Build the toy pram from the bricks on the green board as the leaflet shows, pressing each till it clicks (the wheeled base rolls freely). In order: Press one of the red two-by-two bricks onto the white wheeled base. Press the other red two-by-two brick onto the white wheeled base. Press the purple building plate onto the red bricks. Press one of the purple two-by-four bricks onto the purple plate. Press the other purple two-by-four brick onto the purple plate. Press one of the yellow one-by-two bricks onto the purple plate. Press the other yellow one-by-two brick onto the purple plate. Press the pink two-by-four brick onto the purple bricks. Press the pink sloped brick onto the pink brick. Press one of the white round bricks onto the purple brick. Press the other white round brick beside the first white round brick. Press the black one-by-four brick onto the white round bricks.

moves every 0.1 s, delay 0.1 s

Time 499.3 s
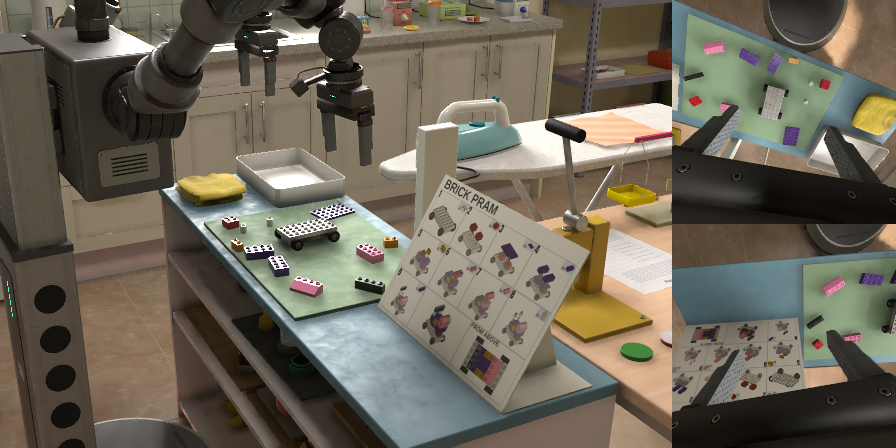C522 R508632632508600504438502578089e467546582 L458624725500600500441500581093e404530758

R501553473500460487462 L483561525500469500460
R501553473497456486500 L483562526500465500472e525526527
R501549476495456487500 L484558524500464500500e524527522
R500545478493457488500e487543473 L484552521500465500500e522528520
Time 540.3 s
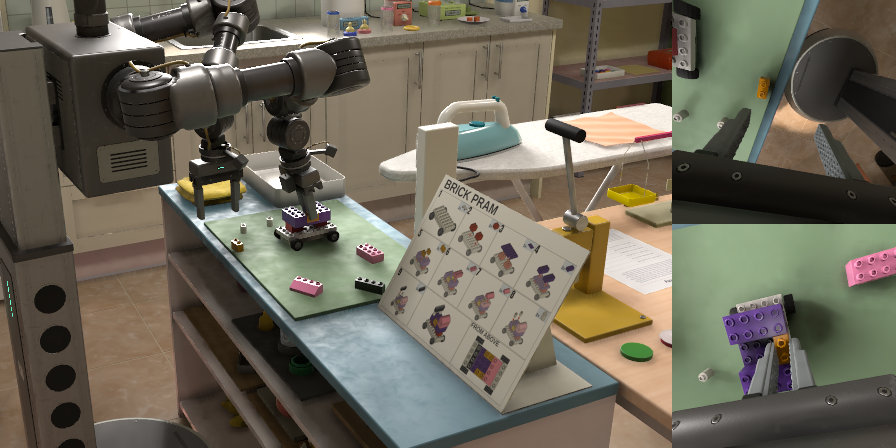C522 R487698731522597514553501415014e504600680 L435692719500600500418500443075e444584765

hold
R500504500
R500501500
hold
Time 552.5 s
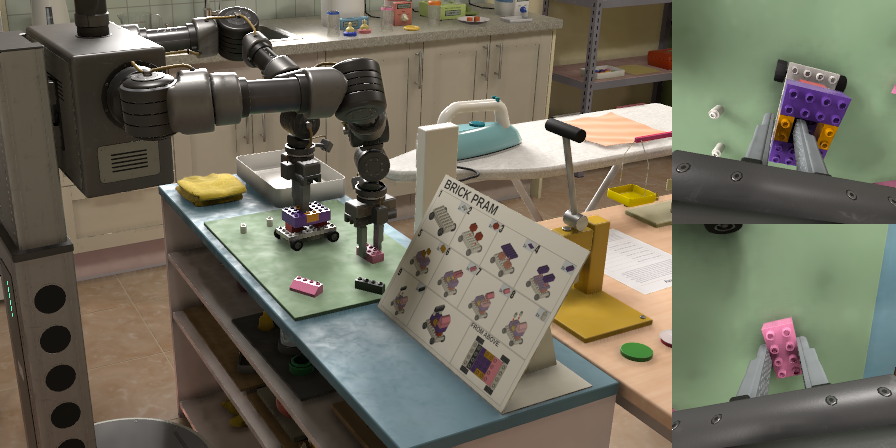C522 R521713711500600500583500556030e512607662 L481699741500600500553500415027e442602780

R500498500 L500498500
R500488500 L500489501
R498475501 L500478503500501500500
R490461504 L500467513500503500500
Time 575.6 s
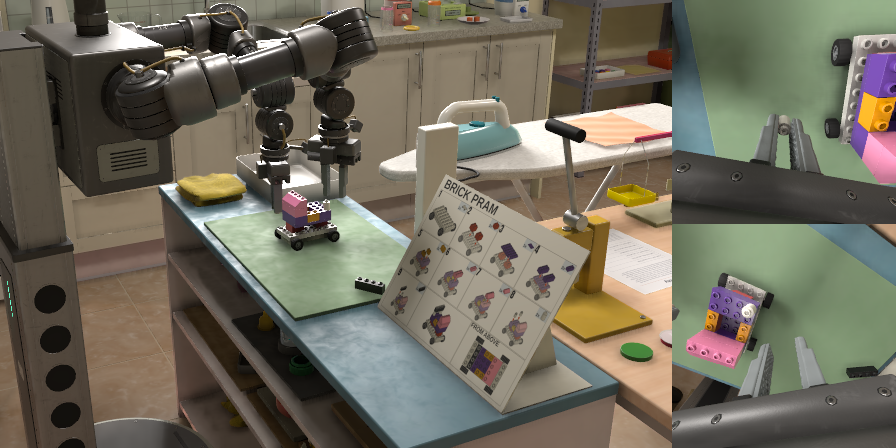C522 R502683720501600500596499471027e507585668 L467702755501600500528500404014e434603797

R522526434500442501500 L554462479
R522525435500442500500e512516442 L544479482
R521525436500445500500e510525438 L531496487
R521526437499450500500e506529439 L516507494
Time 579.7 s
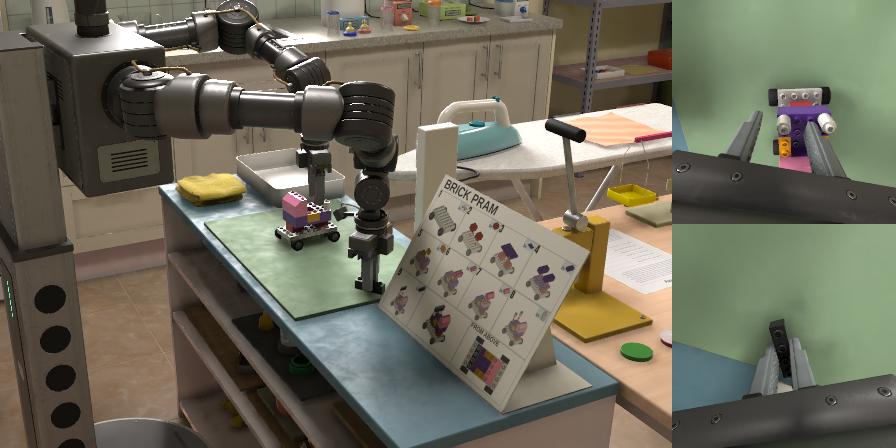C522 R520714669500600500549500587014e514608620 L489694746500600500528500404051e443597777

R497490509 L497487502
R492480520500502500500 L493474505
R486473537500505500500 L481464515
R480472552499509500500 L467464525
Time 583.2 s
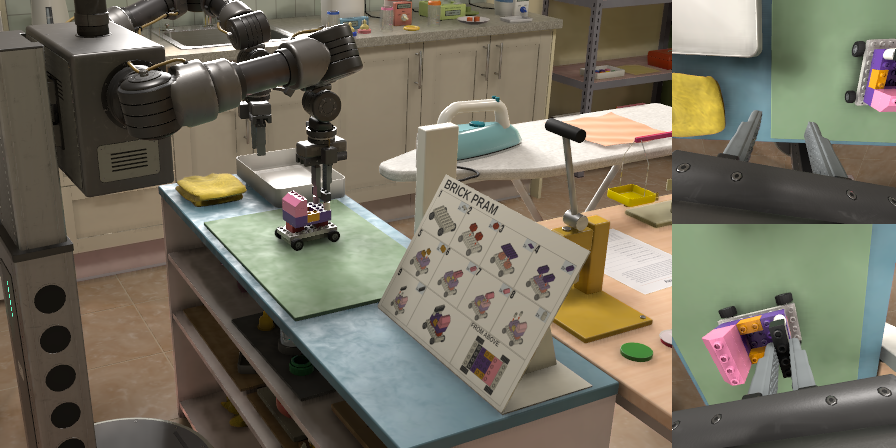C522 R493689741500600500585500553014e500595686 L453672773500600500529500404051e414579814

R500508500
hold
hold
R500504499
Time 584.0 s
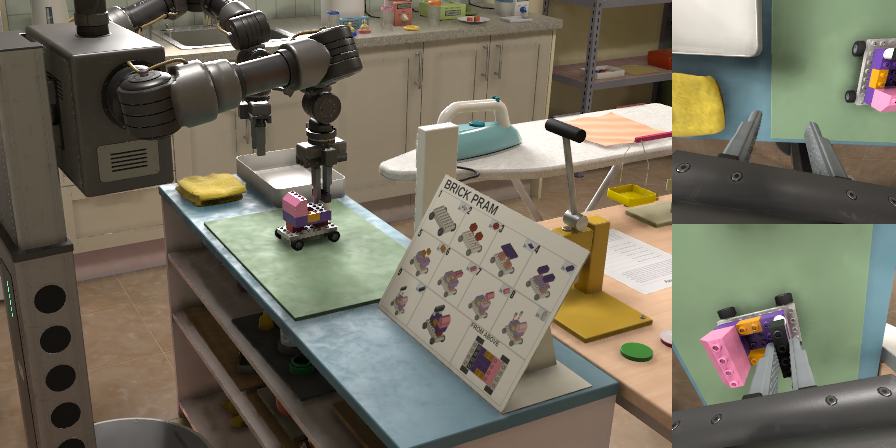C522 R493690741500600500585500553014e500595686 L453672773500600500529500404051e414579814

L500500500
R499501499500500500540
R500500499500500500540
R500500500500500500540
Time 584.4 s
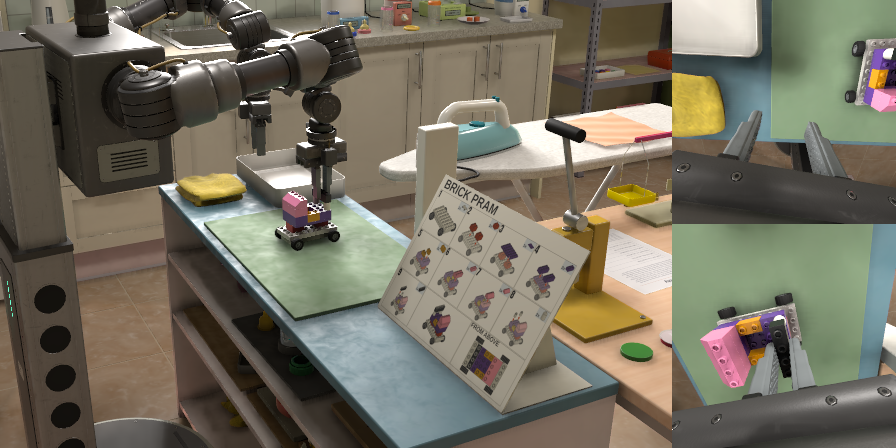C522 R493690741500600500585500553014e500595686 L453672773500600500529500404051e414579814

R501500500500500500540
R500500500500500500540
R500500500500500500540
R499496499500500500540
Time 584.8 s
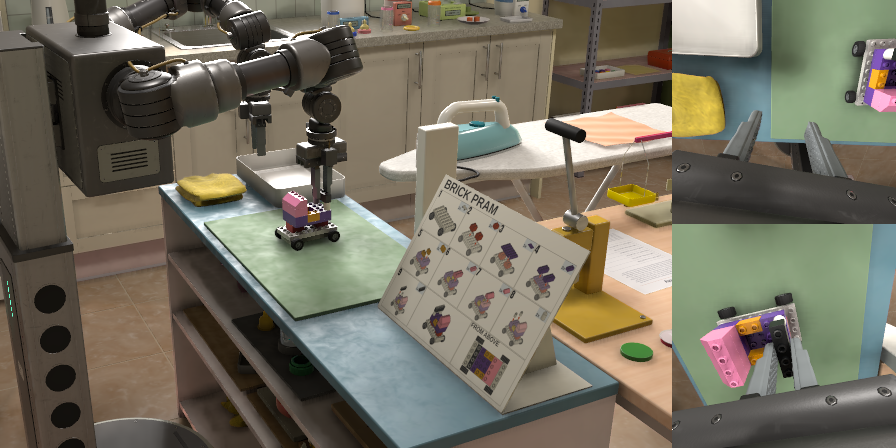C522 R493690741500600500585500553024e500595686 L454672773500600500529500404051e414579814

R499483496500500500531
R499471487
R496466468
R494469449
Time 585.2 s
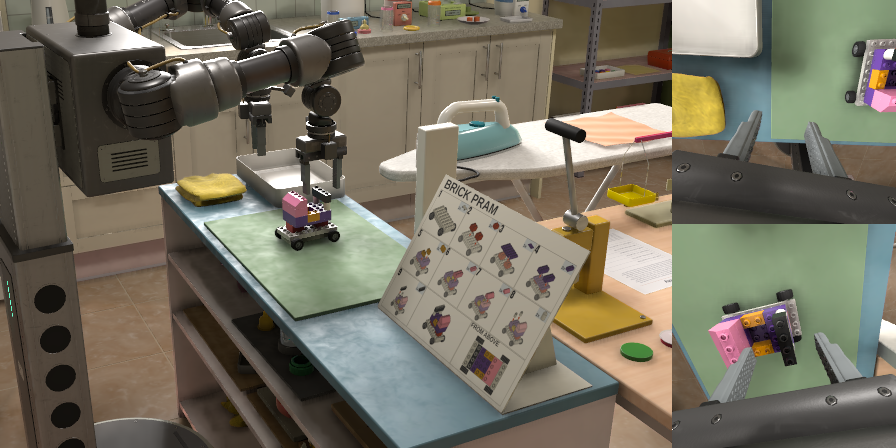C522 R493684739500600500585500552070e501591683 L454673773500600500529500404051e415579814

R493479435e516471445
R492488429e514475441
R491493428e512484440
R491494433
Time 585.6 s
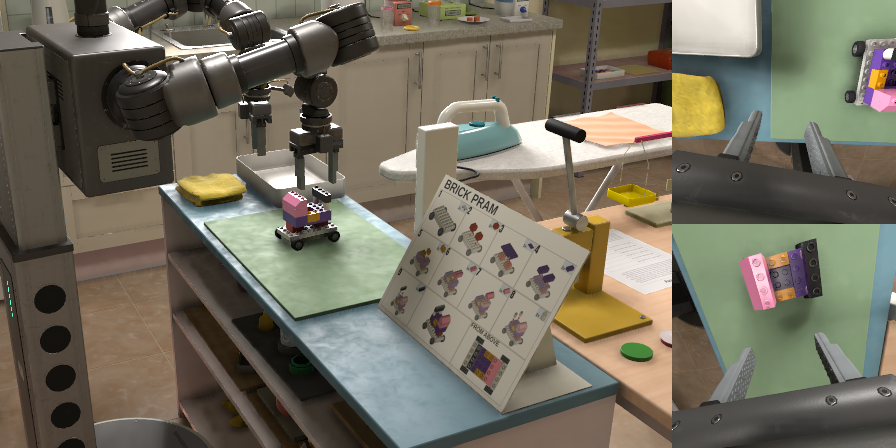C522 R490675716500600501585499553070e508581662 L454672773500600500528500404051e415579814

R493495445
R495497460
R497499480
hold
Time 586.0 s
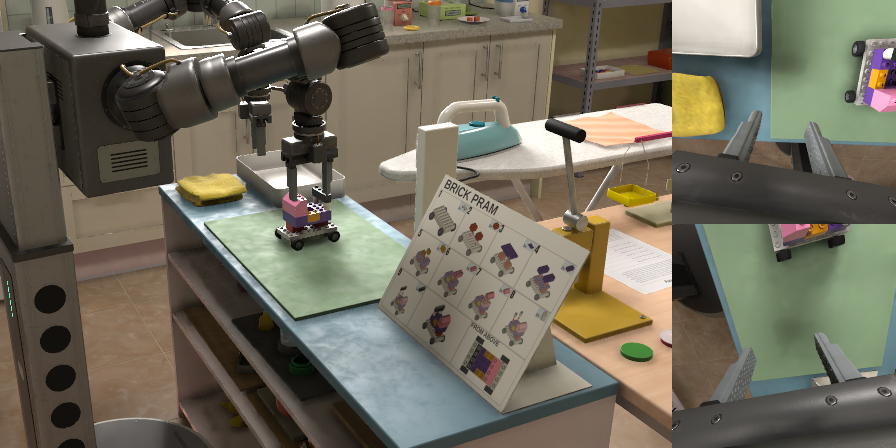C522 R488673693500600501585499553070e511579642 L454672773500600500529500404051e414579814

R500500500
R500500500
hold
hold
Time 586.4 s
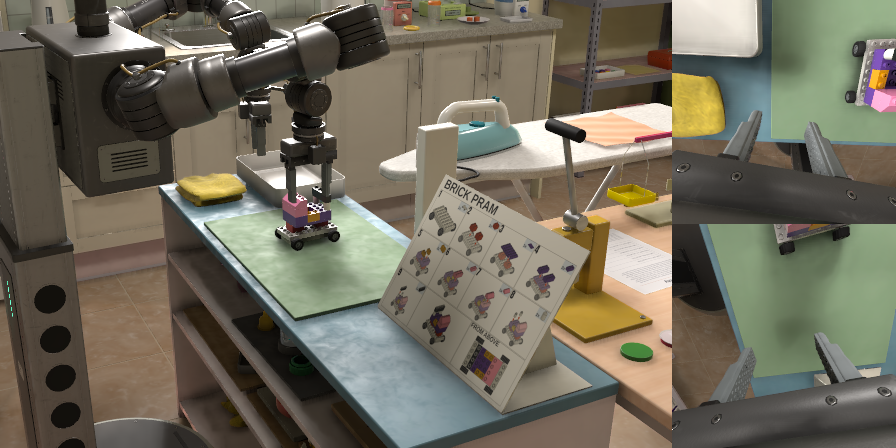C522 R487673692500600500585500553070e511579641 L454673773500600500529500404051e414579814

hold
R500500500
hold
hold
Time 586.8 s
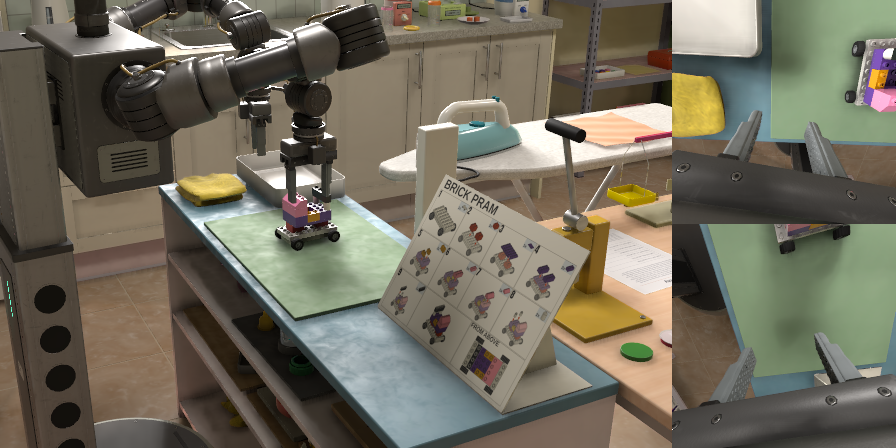C522 R487673692500600500585500553070e511579641 L454672773500600500529500404051e414579814

hold
hold
hold
hold
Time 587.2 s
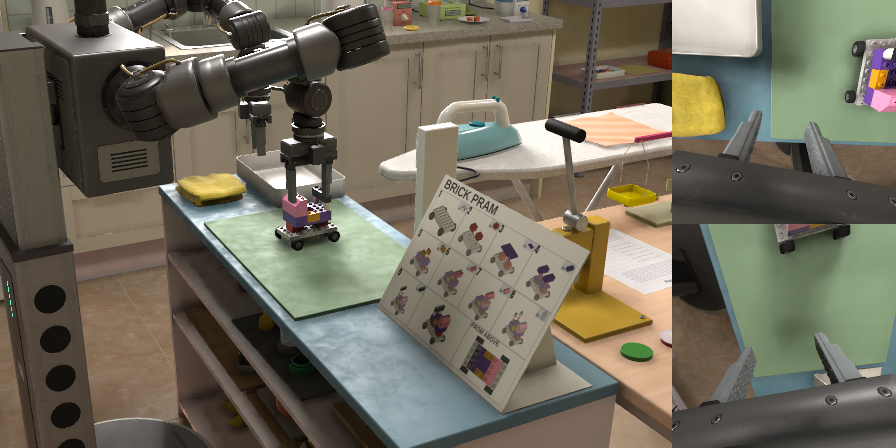C522 R488673692500600500585500553070e511579641 L454672773500600500529500404051e414579814

hold
hold
hold
hold
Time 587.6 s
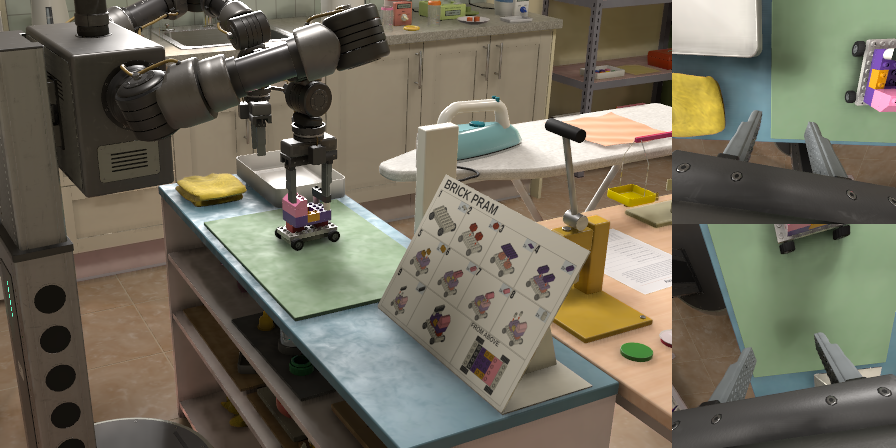C522 R487673692500600500585500553070e511579641 L454672773500600500529500404051e414579814

done
